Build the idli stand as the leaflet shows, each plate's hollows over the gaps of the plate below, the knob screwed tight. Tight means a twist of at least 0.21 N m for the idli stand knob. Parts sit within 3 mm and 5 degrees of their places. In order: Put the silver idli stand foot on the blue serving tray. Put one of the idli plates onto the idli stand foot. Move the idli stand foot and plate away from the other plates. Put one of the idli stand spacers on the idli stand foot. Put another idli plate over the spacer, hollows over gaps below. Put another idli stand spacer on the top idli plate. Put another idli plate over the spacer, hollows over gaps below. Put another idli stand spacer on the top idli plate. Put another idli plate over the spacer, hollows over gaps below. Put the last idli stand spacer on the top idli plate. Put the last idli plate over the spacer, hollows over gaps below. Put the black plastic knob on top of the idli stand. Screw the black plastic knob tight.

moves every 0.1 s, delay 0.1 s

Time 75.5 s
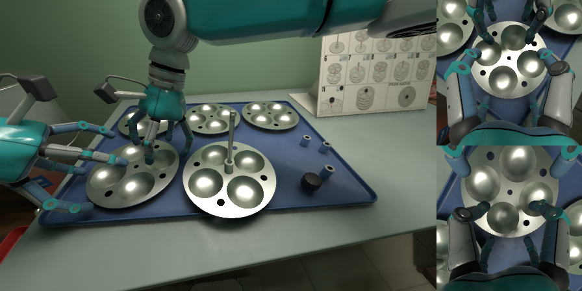C541 R471554306473593477505525597084t500451624i549500623m500549623r451500623e555491299 L449550291545581538589459482114t500564623i563500623m500436623r436500623e363485240 E494542

R499507498 L501507500
R499506499 L501505500
R499504499 L501503500
R500503499 L501503500
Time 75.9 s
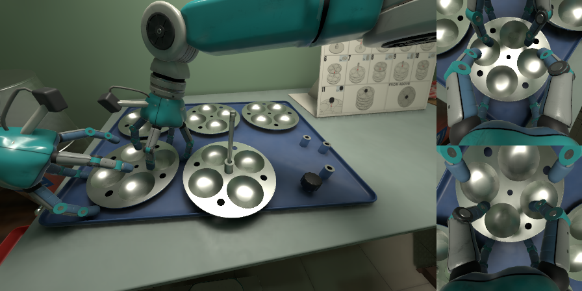C541 R470556306473593477506525597084t500451624i549500623m500549623r451500623e554493298 L449553291545581538589459482114t500564623i563500623m500436623r437500623e364488240 E494542

hold
R500503499
L500503500500500499500r499500500
hold
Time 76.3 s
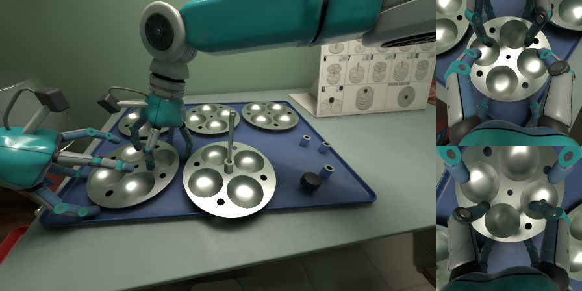C541 R470557306473594478506525597084t500451624i549500623m500549623r451500623e553493298 L450553291545581537589459482115t500564623i563500623m500436623r437500623e364488241 E494542

Lm500501501
hold
R500501499498500502500 L500501500501500498500
R499499499497500503500r500500501 L500500500503500496500
R499499499495500506500 L501499500505500494500r498500500
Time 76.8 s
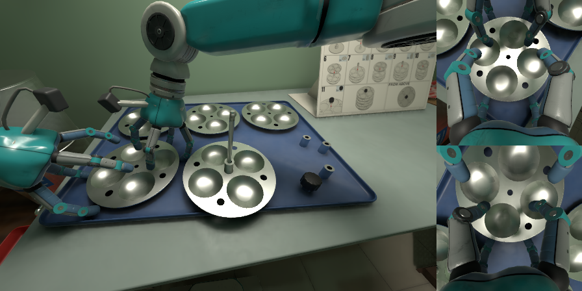C541 R470556306472593477505526597084t500451624i549500623m500549623r451500623e554493298 L449553291546581538589458482114t500564623i563500623m500436623r437500623e364488240 E494542

R500498498494500508500 L500498500506500492500
R499498498493500509500 L501498500507500491500
R498499497493500509500m500499500 L501499501507500491500
R497499497493500509500 L501499501507500491500
